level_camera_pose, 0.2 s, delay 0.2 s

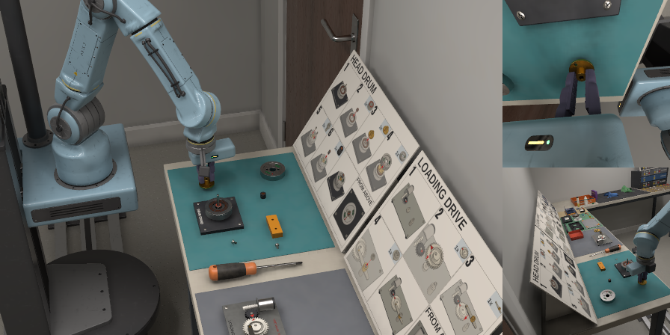R -135 1170 1532, 1 100 0, -94 1 -34, 14. Base. Camera 2006, -1 60 80, 100 2 0
R466793633501600500406501466014 B500500500

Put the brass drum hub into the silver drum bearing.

R468786630501600500401501510000
